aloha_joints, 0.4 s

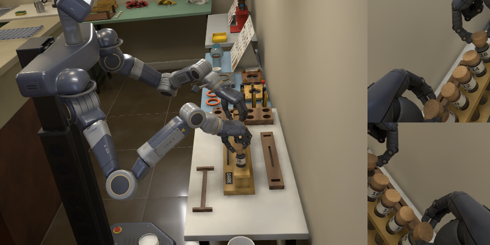R joints 47 51 -60 98 45 -68 6, 583 -174 170, 21 9 -97, 90 38 23, 25, tips 15 24 124, 24 65 125, 6 64 125, -10 42 56, -22 42 51. L joints 22 53 -57 91 35 -68 15, 586 15 169, 19 -12 -98, -83 51 -22, 26, tips 15 -25 125, 24 -66 126, 6 -66 126, -10 -43 56, -22 -42 51. Torso joints 592. Base. Camera 553 -1297 929, -11 86 -50, 99 7 -11
[0.379, 0.919, -0.986, 1.584, 0.610, -1.193, 0.266, 0.27, 0.015, -0.025, 0.125, 0.024, -0.066, 0.126, 0.006, -0.066, 0.126, -0.010, -0.043, 0.056, -0.022, -0.042, 0.051, 0.823, 0.891, -1.048, 1.703, 0.777, -1.185, 0.100, 0.26, 0.015, 0.024, 0.124, 0.024, 0.065, 0.125, 0.006, 0.064, 0.125, -0.010, 0.042, 0.056, -0.022, 0.042, 0.051, 0.592, 0.000, 0.000, 0.000]

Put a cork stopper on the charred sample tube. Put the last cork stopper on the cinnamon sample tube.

[0.404, 0.868, -0.994, 1.605, 0.573, -1.127, 0.260, 0.11, 0.016, -0.043, 0.120, 0.023, -0.058, 0.123, 0.006, -0.057, 0.123, -0.010, -0.042, 0.056, -0.022, -0.042, 0.050, 0.839, 0.859, -1.058, 1.708, 0.755, -1.145, 0.078, 0.11, 0.016, 0.042, 0.119, 0.023, 0.057, 0.123, 0.006, 0.055, 0.122, -0.010, 0.042, 0.056, -0.021, 0.041, 0.051, 0.592, 0.000, 0.000, 0.000]
